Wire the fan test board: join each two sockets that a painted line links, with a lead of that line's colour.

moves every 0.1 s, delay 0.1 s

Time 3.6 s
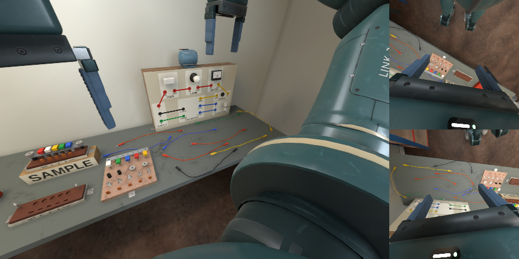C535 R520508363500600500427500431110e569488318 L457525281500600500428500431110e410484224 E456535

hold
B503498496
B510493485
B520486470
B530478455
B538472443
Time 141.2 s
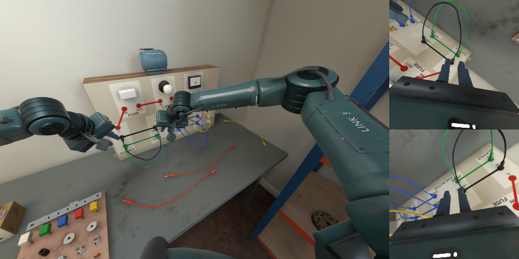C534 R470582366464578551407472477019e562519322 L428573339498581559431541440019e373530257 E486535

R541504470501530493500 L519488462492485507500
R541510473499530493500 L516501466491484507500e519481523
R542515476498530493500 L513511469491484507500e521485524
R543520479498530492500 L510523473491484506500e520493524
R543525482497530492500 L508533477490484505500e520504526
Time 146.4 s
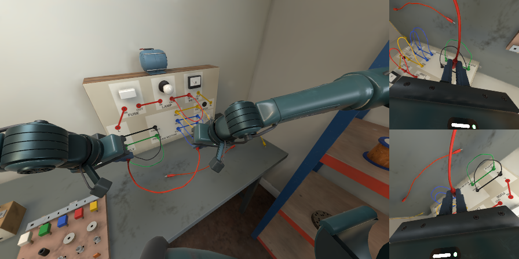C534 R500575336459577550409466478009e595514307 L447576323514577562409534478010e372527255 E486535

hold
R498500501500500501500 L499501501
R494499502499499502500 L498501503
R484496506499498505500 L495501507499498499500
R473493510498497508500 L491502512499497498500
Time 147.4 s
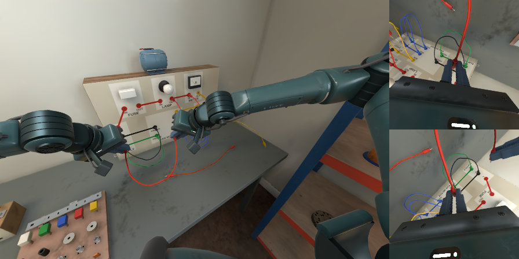C534 R474569347435567537424441472009e580517316 L438578336511579561413537467010e373529257 E486535

R439485524493492517500 L479504529498493496500e504504508
R440485525493492517500 L478503530498493497500e504504509
R441485526493493516500 L478504531498494497500e505503510
R449488527493494514500 L480503530499495497500
R458490524495495511500 L482503526500496498500
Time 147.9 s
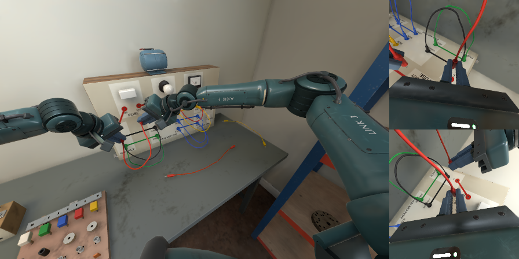C534 R440561361413546517451417473009e558533325 L426580354509581558421541455010e375530262 E486535

R472494518497497507500 L487501519500497499500
R484497511498499504500 L492500512
R494498506 L497499506
R498499503 L499500503
hold
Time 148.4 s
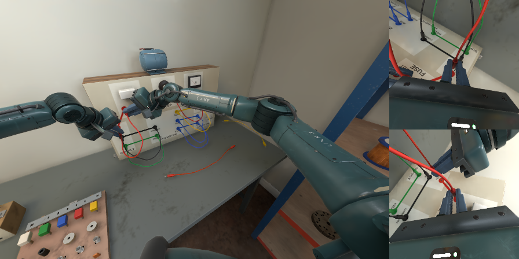C534 R432560367409540514458413474009e548541326 L422580360508581558422542453010e377531264 E486535

hold
hold
L499500499
R499500500 L498499500499500499500
R498501502 L497498502
R496501504499500499500 L495498504499500499500
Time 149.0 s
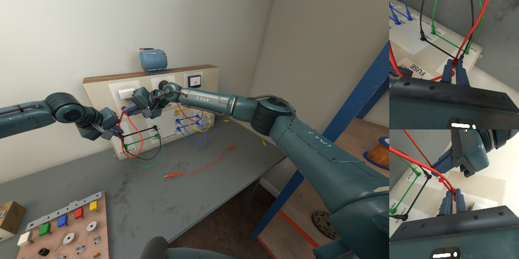C534 R431560368410540514457413474009e548541326 L421580360509581558423542452010e377531264 E486535

R495500508 L494499507
R494499510500500500500 L493499510
R493500511 L493500512
R493500512 L492500513
R493501513501501500500 L490501514501499501500
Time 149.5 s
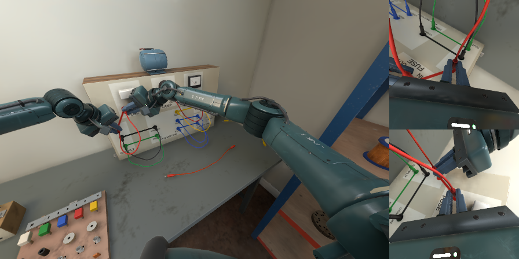C534 R429560372410541513457413475009e541543326 L418580364509582557423542452010e378532267 E486535

R492502515501502501500 L488501515
R492502516501503502500 L487501516504498502500e503498504
R492503517502504502500 L486501518
R493503515 L486501516
R493503515
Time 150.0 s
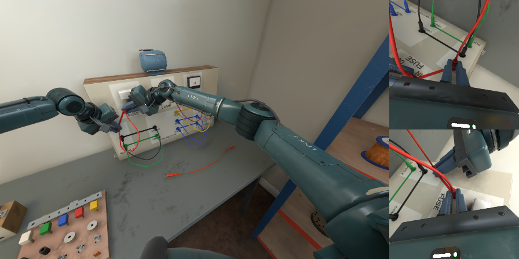C534 R427560375410541513457414474009e536544326 L416580368509582557422541452010e378532269 E486535

L487501516
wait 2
R494502513 L488501514
R495502511501503501500 L490501511
R498501506500502501500 L495501505503498500500
R500501501500501501500 L499501500501499500500
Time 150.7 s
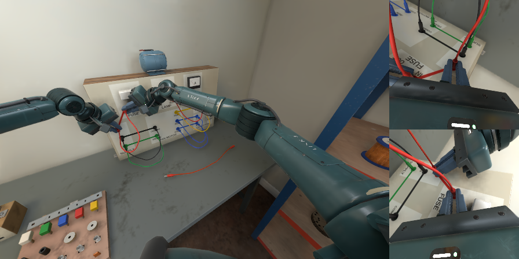C534 R427560375410541513457414474009e538544326 L416580367509582557423542452010e378532268 E486535

R501501499 L500501499
R501501498500501500500 L500501498
L500501498
hold
hold
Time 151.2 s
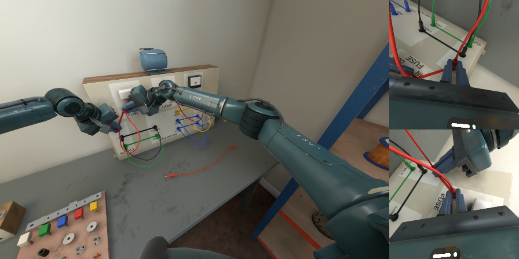C534 R428560373410540514457413475009e540543325 L417580366509581558423542453010e378532266 E486535

R500499499500500500500 L500499499500500500500 B500500500
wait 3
R500500499500500500510 L500500499500500500510
L500500499500500500509
hold
R501500501
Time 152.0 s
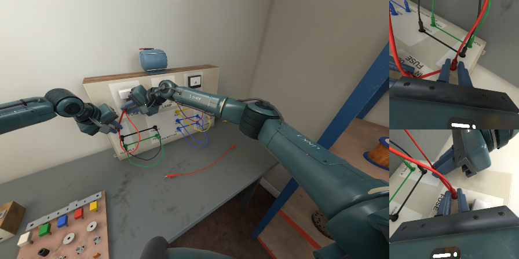C534 R428560373410540514457413475019e540543325 L417580366509581558423542453020e378532266 E486535

R502500500 L501500499
R504500496 L503500496499500500500
R508500491500499499500 L505498490
R515497487 L508494482
R521494485 L508490477
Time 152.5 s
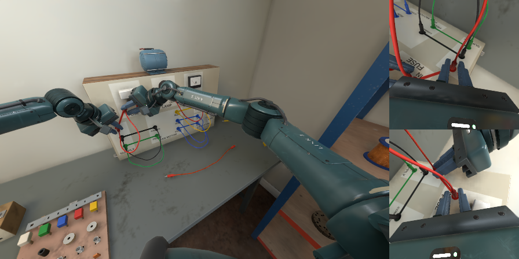C534 R431559370410541513457413474019e546542326 L419579361509581557423542452019e377531264 E486535

R523492488 L507486477
R523492493500501499500 L504485480
R521494497500503498500 L504486483
R523492500502505497500 L507485480
R533491500503509494500 L511479471e494489484
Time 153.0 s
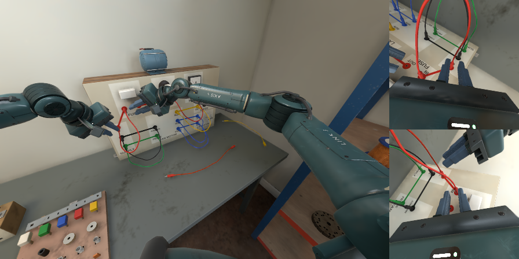C534 R443555366411543518454415475019e560536325 L422571350509581558423542452019e373528257 E486535

R544488500504512492500 L516473462e494486481
R553485500504515490500 L520468453e494486479
R557485500504517488500 L522466449e495486479
R559484500503518487500 L522465448e497484480
R560486501503519487500 L522467449499499500500
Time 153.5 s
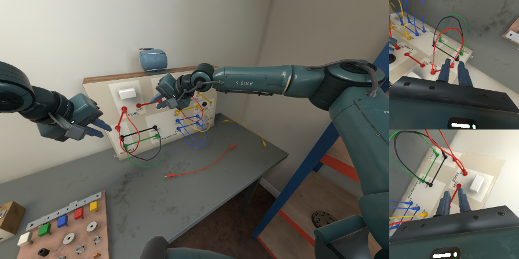C534 R468548366427554541436425483019e580514315 L431556329509581558423542452019e370521246 E486535

R560489502502519487500e528478476 L523472453499497501500
R558494504501518487500e523483479 L523480461499493503500
R556501507500518486500e518489483 L522491471498488505500
R555509510499518486500e514493487 L522501481497484506500
R554514512498518487500e510496490 L522509489496481506500
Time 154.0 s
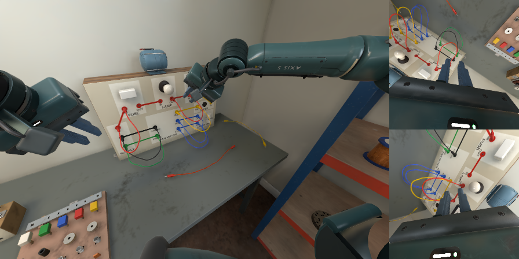C534 R502545368462568563417445509019e592506305 L444545307494582556430537439019e377507250 E486535

R553518513497518487500 L522516494496478507500
R552523514496518487500 L522523500495477508500
R550528516496518488500 L522530508494477507500
R548536519495518488500 L522542518494477506500
R547543522495519488500 L522552527494477506500e558512550
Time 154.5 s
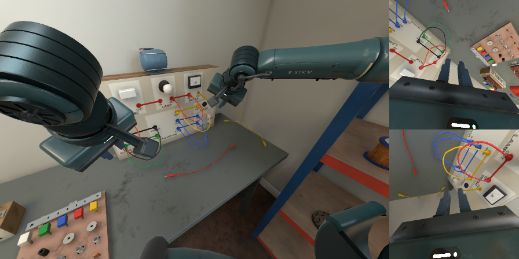C534 R529559376500577564415466540019e594508304 L455559310462584539457522412019e404498274 E486535

R545548524494518488500e491517516 L521561535493477505500e558526549
R544550524493517489500e489522518 L521565539493477504500
R542550523493517490500e489528519 L520566539493479504500
R539547521493516491500e487528518 L519564537493480503500
R535541519493514493500 L517560533494482502500
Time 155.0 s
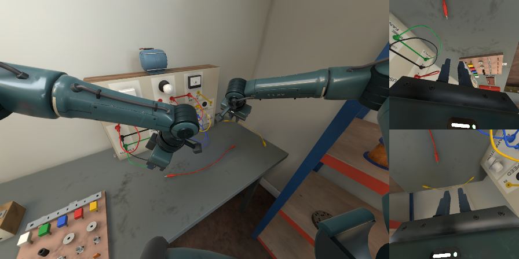C534 R551583387531580550427487567019e589521314 L465590326444582512491508401019e434519295 E486535

R531536517494512494500 L515557530495485501500
R524528513495510495500 L511548524496488500500
R516520509497507497500 L508537516497492500500
R508510505499504499500 L504524509499496500500
R503504502 L501513505
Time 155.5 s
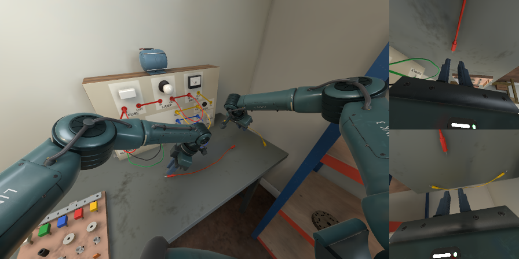C534 R564599394547581535440500580019e582528319 L472615338441581491515500401019e451542298 E486535

R501500500500500500500
R500500500 L499501501
hold
L500500500
hold
hold
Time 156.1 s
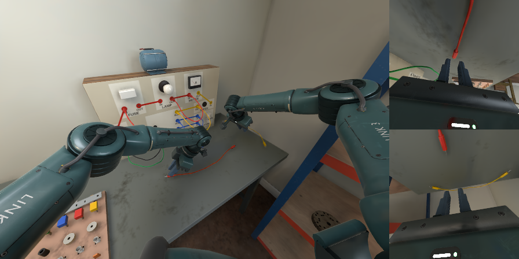C534 R565599394547581535440500580019e582529319 L472617339442581492515500401019e451543298 E486535

L499502500
L499504500
L498509500499499500500
L498513501
L499515501e500514498
L500515500
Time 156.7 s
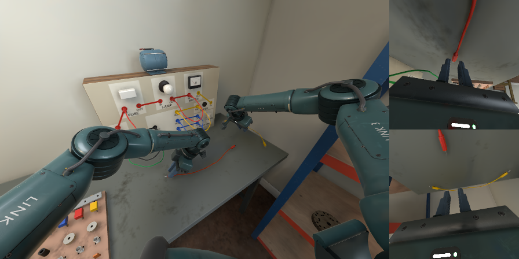C534 R565599394547581535440500580019e582528319 L471622339442581490516500401019e452547298 E486535

L499511500
L500506500500500500481
hold
hold
hold
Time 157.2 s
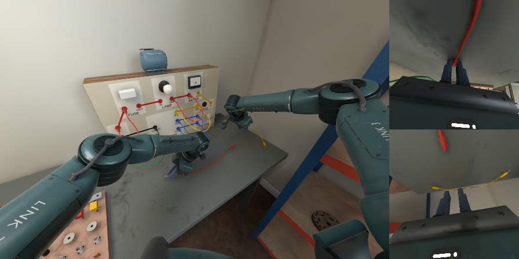C534 R565599394547581535440500580019e582528319 L471623340441580491516500401010e453549298 E486535

hold
L500503499
L500499500
R499500500 L502489500500501499500
R499500499 L504477501500502500500
R496503497 L506470503500506500500
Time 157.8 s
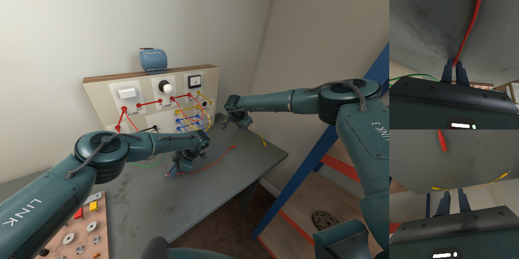C534 R564599394547581535440500580019e582528319 L472619340442581491515500401010e452546298 E486535

R493507494 L508470505500511500500
R488511491 L510478505500517500500
R485515488 L512487505500523500500
R483520487e495511504 L513493506500527500500e498483499
R483522487e495514504 L512496507500527500500
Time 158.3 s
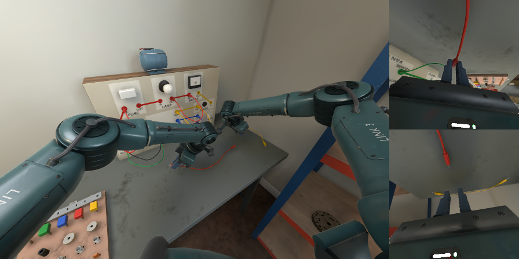C534 R557607388547581535440500580019e580531320 L478608343443581515475500403010e450536298 E486535

R485523489e494514504 L510497506500522500500
R488521492 L507498504500516500500
R493516495 L505499502500510500500
R497510497 L502500501500505500500
R500506499
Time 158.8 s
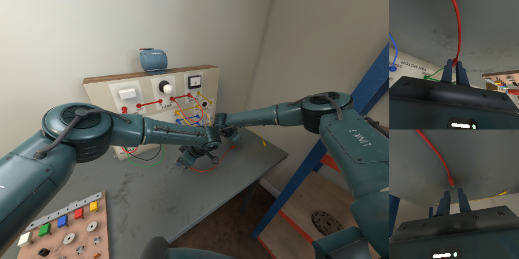C534 R553616385547581535440500580019e577537322 L481608344448581527454499411010e449533298 E486535

R500503500 L500500500
hold
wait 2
R501501500
R502503500499501499500
R502508500
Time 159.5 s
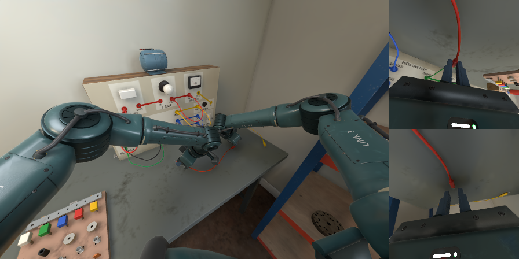C534 R553616385547581535440500580019e577537322 L481608344448581526454499411010e449533298 E486535

R502513501500502500500
R502515501
R501514500
R500510500
R500506500500500500480
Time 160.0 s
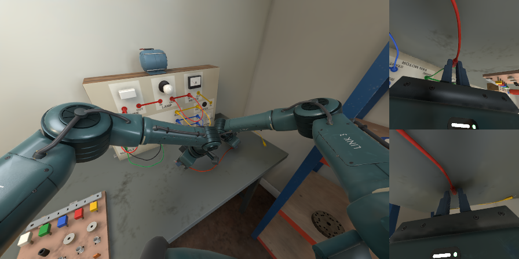C534 R554623385548581534442500582019e575541323 L481608344448581526454499411010e449533298 E486535

hold
hold
hold
hold
R500500500
R499496500
